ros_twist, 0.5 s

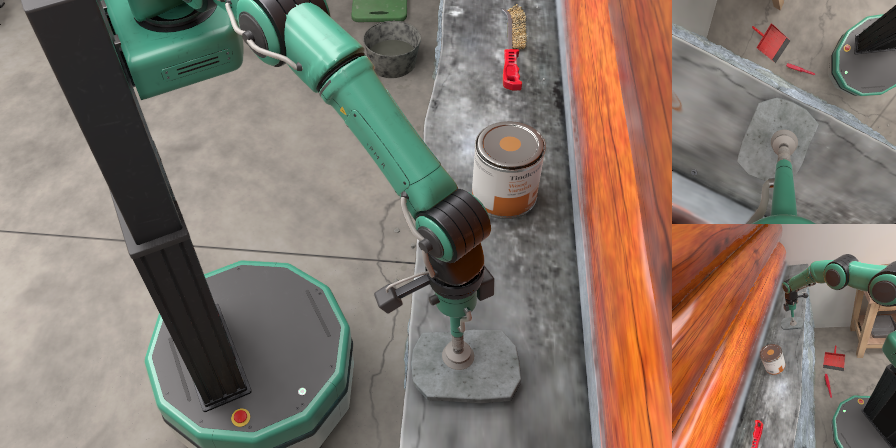R 242 -611 1010, 5 -10 -99, 0 100 -10, 0. Camera -48 -1002 1907, 20 60 -78, 92 -39 -7

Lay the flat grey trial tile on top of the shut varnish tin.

twist: {linear: {x: 0.001, y: 0.011, z: 0.031}, angular: {x: -0.01, y: 0.00, z: 0.00}}
gripper: {position: 0.000}
